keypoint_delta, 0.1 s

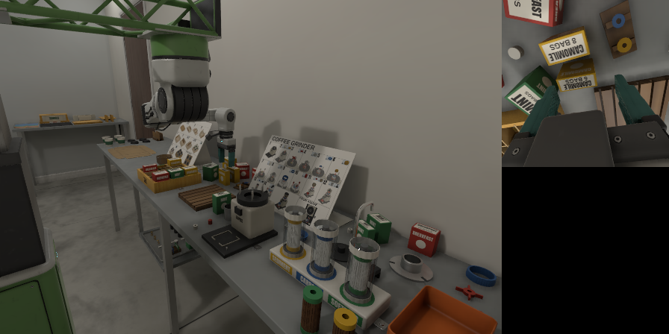R -116 366 1252, 0 100 0, 59 0 -81, 80. Base. Camera 483, 0 30 95, 100 -1 0

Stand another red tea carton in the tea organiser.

R565499509503501501500500499 B500500500
